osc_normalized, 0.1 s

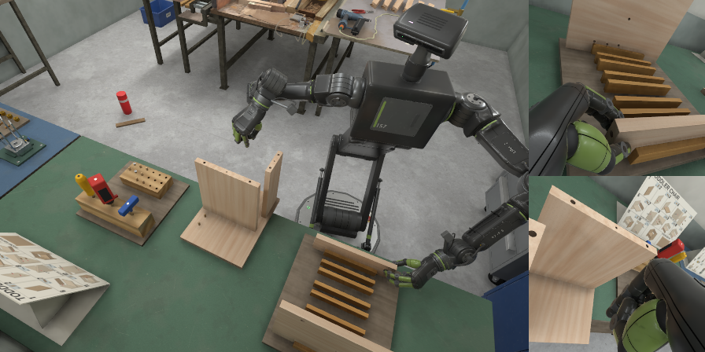R 300 -501 1083, -5 -7 -100, 82 -58 0, 0, tips 21 44 80, 17 47 124, 6 44 75, -10 40 66, -22 39 60. L 537 33 865, -19 -83 -53, -97 23 -1, 11, tips 15 -33 124, 23 -59 126, 6 -59 125, -10 -41 59, -21 -39 53. Base. Camera 994 -345 1778, -63 -8 -77, -19 98 6

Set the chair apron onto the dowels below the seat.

[0.000, 0.000, 0.000, 0.000, 0.000, 0.000, 1.00, 0.000, 0.000, 0.000, 0.000, 0.000, 0.000, 0.000, 0.000, 0.000, 0.000, 0.000, 0.000, 0.000, 0.000, 0.000, 0.000, -0.027, 0.088, 0.084, -0.027, 0.000, 1.00, 0.000, 0.000, 0.000, 0.000, 0.000, 0.000, 0.000, 0.000, 0.000, 0.000, 0.000, 0.000, 0.000, 0.000, 0.000, 0.000, 0.000, 0.000]
